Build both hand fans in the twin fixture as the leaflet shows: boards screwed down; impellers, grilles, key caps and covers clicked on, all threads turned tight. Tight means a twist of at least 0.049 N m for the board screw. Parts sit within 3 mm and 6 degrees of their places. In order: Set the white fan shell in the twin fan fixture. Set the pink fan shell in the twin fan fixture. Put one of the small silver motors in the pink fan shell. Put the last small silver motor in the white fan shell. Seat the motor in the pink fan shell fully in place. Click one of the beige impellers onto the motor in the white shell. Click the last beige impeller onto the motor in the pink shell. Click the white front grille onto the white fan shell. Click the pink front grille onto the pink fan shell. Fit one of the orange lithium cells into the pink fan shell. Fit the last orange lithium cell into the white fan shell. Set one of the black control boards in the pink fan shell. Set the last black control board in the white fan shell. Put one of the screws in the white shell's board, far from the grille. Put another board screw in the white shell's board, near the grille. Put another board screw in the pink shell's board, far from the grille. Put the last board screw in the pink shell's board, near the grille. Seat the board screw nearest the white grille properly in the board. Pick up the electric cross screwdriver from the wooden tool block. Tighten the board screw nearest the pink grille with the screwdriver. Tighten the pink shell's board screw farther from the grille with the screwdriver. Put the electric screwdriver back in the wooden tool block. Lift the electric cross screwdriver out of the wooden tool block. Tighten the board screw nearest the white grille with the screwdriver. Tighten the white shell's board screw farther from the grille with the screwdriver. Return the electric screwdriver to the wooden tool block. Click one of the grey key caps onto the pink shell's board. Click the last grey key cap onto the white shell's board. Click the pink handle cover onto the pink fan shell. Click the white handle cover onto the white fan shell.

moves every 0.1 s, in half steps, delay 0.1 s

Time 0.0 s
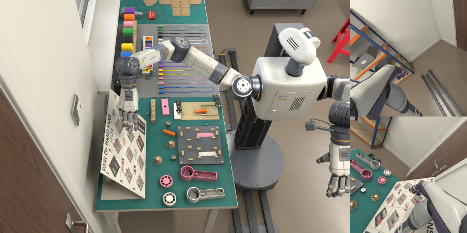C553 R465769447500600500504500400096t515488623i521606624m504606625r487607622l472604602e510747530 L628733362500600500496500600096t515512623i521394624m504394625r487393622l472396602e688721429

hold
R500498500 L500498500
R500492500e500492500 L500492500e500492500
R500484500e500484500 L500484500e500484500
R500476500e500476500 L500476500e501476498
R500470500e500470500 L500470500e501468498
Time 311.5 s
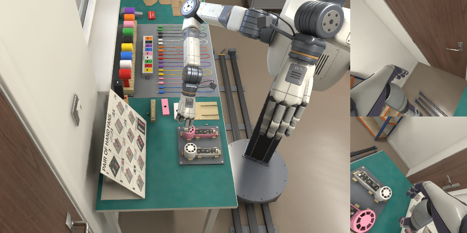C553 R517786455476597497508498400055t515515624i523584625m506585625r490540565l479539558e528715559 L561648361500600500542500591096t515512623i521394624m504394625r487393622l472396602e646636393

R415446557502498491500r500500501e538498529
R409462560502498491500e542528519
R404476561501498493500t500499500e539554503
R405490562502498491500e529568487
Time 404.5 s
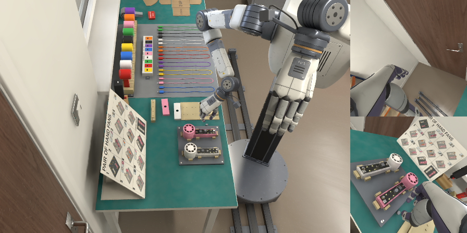C553 R549819483500600500407500464012t515528624i515566625m506544574r490540566l479539559e547730560 L562644362500600500542500591096t515512623i521394624m504394625r487393622l472396602e646632393

R502514510502542501500e553534495
R502510507502526501500
R502506501500512500500
R500504500500504500500
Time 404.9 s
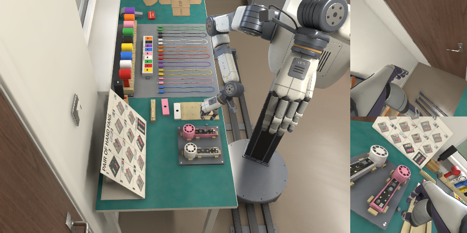C553 R550822486500600500400500494012t515528624i515566625m506544574r490540566l479539559e558737560 L562644361500600500542500591096t515512623i521394624m504394625r487393622l472396602e646632393

hold
R500500500
hold
R500510500
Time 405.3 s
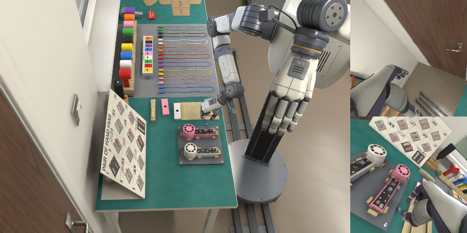C553 R550823486500600500400500496012t515528624i515566625m506544574r490540566l479539559e559737560 L562644361500600500542500591096t515512623i521394624m504394625r487393622l472396602e646632393

R500524497
R500536497
R500542497
R501538498
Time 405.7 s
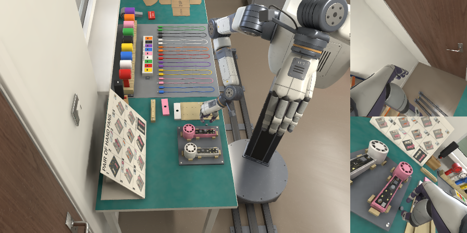C553 R550828485500600500400500496012t515528624i515566625m506544574r490540566l479539559e560739558 L562644361500600500542500591096t515512623i521394624m504394625r487393622l472396602e646632393

R501530498
R500516500
hold
hold
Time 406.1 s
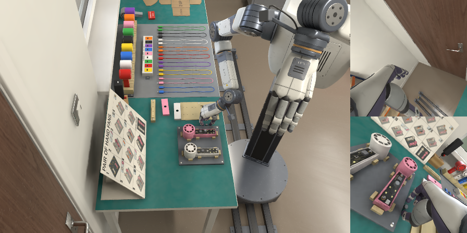C553 R550833485500600500400500496012t515528624i515566625m506544574r490540566l479539559e562742556 L562644361500600500542500591096t515512623i521394624m504394625r487393622l472396602e646632393

Rt500503500i500498500
R500500500t500505500i500496500
Rt500505500i500496500
Rt499505500i500496500
Rt500504500i501496500
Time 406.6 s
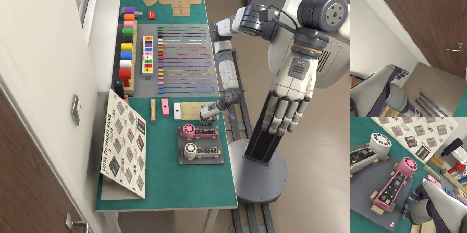C553 R550833485500600500400500496006t515532624i515562625m506544574r490540566l479539559e562742556 L562644361500600500542500591096t515512623i521394624m504394625r487393622l472396602e646632393

Rt500504500i501495500
Rt500505500i500495500
Rt500501500i500499500
Rt501505498i501495498m500499499r500500499
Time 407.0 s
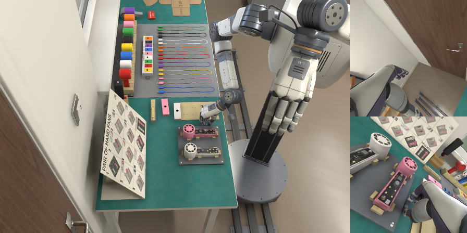C553 R550833485500600500400500496001t515535625i516559626m506544574r490540566l479539559e562742556 L562644361500600500542500591096t515512623i521394624m504394625r487393622l472396602e646632393

Rt501509496i502491496m500500497r500500497l500500497
Rt501512496i502489496
Rm500500497r500500497l501500497
Rm500500497r500500497l501501498
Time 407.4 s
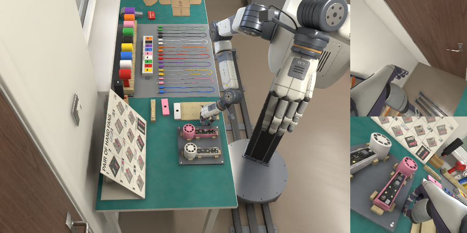C553 R550833485500600500400500496000t515536624i516558625m506544572r490540563l479539557e562742556 L562644361500600500542500591096t515512623i521394624m504394625r487393622l472396602e646632393

Rm500500497l501501498
Rm500500497r500500497l500500498
Rm500500497r500500497l500500498
R500496500
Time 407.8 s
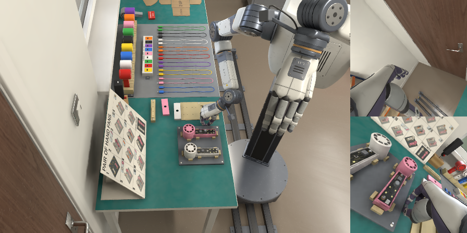C553 R550833485500600500400500496000t515536624i516558625m507544568r490540560l479540554e562742556 L562644361500600500542500591096t515512623i521394624m504394625r487393622l472396602e646632393

R500480500m500500497r500501497l500501498
R500464497e487486510
R499450492500494500500m500500497l500501498e478480511
R498442480500486500500e471480507
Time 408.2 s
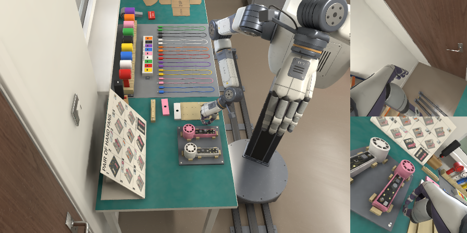C553 R550828485500600500400500495000t515536624i516558625m507544565r490541557l479541552e561740558 L562644362500600500542500591096t515512623i521394624m504394625r487393622l472396602e646632393

R497438456500476500500t502510497m500501498r500501499l500501499e464488497
R496444432500470500500e458506479
R494466410500468500500e463526457
R494488397500466500500r499502499e470542442
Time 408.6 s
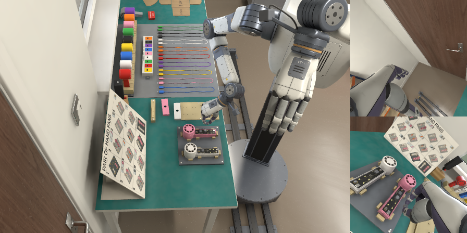C553 R549817475500600500402500479000t515536624i516558625m507545563r490541556l478542551e554738557 L562644362500600500542500591096t515512623i521394624m504394625r487393622l472396602e646632393

R493500391500466500500e475546433
R495506392500468500500e474544430
R494508397498470499500
R495512408498472499500
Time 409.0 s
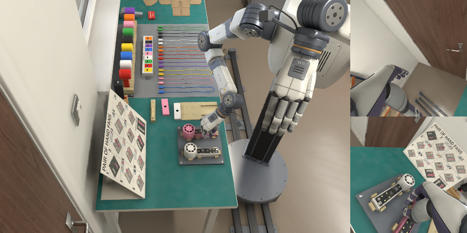C553 R548817454500600501410500457000t515536624i516558625m507545563r490543556l478542551e549747544 L562644361500600500542500591096t515512623i521394624m504394625r487393622l472396602e646632393

R498518436500480500500
R498518465500488500500
R500512487
R500504497
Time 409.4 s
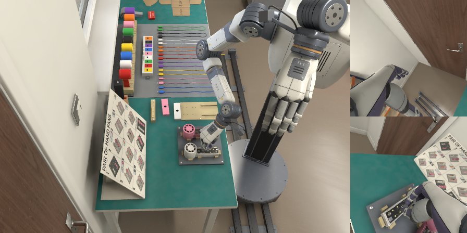C553 R548820442500600501416501446000t515536624i516558625m507545563r490543556l478542551e547752534 L562644361500600500542500591096t515512623i521394624m504394625r487393622l472396602e646632393

R500500500
hold
hold
R498506499
R498514499
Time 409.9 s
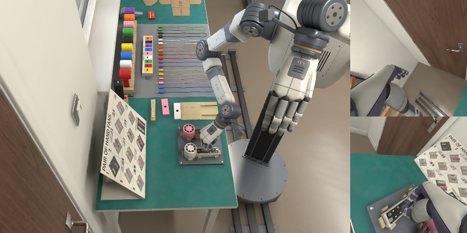C553 R548820442500600501416500446000t515536624i516558625m507545563r490543556l478542551e546752534 L562644362500600500542500591096t515512623i521394624m504394625r487393622l472396602e646632393

R500520500
R501518498
R500512500
hold
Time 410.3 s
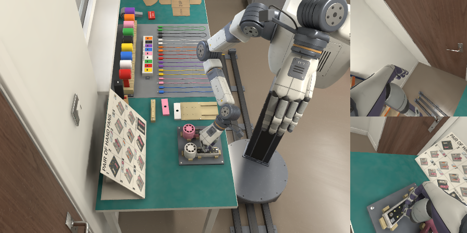C553 R547823441500600500416500446000t515536624i516558625m507545563r490543556l478542551e547753533 L562644362500600500542500591096t515512623i521394624m504394625r487393622l472396602e646632393

hold
R500508500
hold
R500504500
R500500500
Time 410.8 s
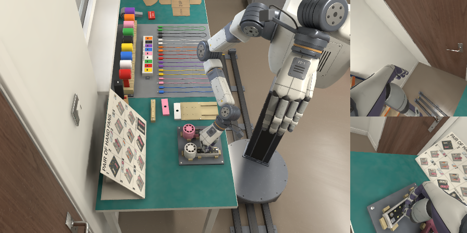C553 R548823441500600500416500446000t515536624i516558625m507545563r490543556l478542551e548753533 L562644362500600500542500591096t515512623i521394624m504394625r487393622l472396602e646632393

R500496500t501507498i500494498
Rt500502500i500498500
Rt500498500i500501500
Rt500497500i500503500
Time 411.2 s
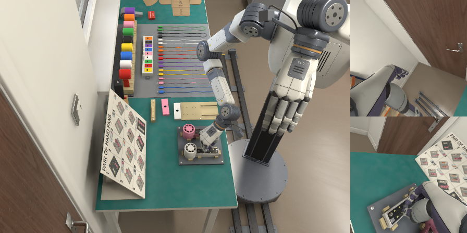C553 R548823441500600500416500446001t515536624i516558625m507545563r490543556l478542551e547753533 L562644361500600500542500591096t515512623i521394624m504394625r487393622l472396602e646632393

Rt500496500i500504500
Rt500497500i500503500
Rt500497500m500500502r500499502l500499501
Rm500501504r501497503l501497503
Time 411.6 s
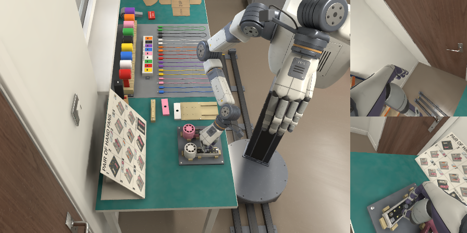C553 R548823441500600501416500446007t515532624i516562625m507545563r490543556l478542551e547753533 L562644362500600500542500591096t515512623i521394624m504394625r487393622l472396602e646632393

R500494500i499501500m500499505r500498506l500499504
R500476500
R500458500m500497505r500499503l500500502e485490506
R500450500m500499504r500500502l500500502e483488505
